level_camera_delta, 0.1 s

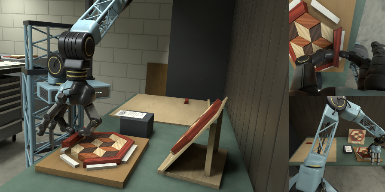R -199 299 747, 0 100 0, -97 0 23, 12, tips 0 -19 158, 30 108 169, 0 16 160, -30 108 169. Base. Camera 361, 1 21 98, 100 -6 0

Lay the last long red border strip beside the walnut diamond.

R502504500500500500488t500503498i500500500m500496498r500500500 B500500500
